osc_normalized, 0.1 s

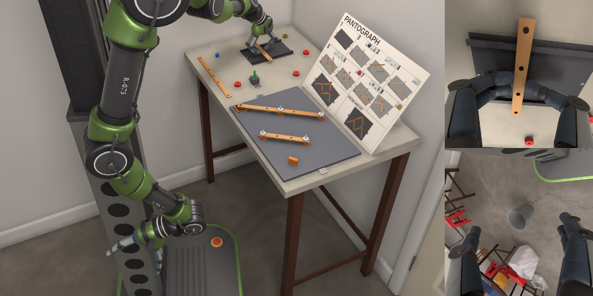R -81 -237 718, -52 -11 -85, 85 -6 -52, 126, tips 0 -75 146, 12 74 147, -12 74 147. L 389 666 811, 0 0 -100, 94 35 0, 17, tips 0 18 130, 12 -17 131, -12 -17 131. Base. Camera 170 -1014 1869, 2 73 -69, 100 -6 -4

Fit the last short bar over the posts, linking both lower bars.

[0.000, 0.000, 0.000, 0.000, 0.000, 0.000, -1.00, 0.000, 0.000, 0.000, 0.000, 0.000, 0.000, 0.000, 0.000, 0.000, 0.000, 0.000, 0.000, 0.000, 0.000, 0.000, 0.87, 0.000, -0.007, 0.000, 0.000, 0.007, 0.000, 0.000, 0.007, 0.000, 0.000, 0.000, 0.000]
